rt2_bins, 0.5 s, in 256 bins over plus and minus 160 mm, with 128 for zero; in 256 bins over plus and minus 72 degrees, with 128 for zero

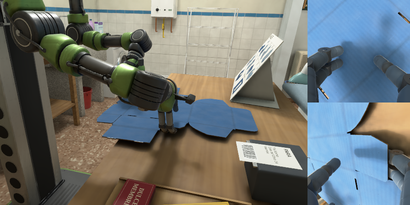R 619 -143 899, 14 54 -83, -2 -84 -55, 60, tips 0 -39 146, 12 38 147, -12 38 147. L 466 19 903, 43 -34 -84, -73 -68 -10, 49, tips 0 34 146, 12 -33 147, -12 -33 146. Base. Camera 715 -779 1206, -23 90 -37, 97 25 3

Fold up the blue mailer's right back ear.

0 128 129 132 128 128 128 134 128 128 128 128 128 128 128 128 128 164 137 108 128 128 128 154 128 128 128 128 128 128 128 128 129 128 128 128
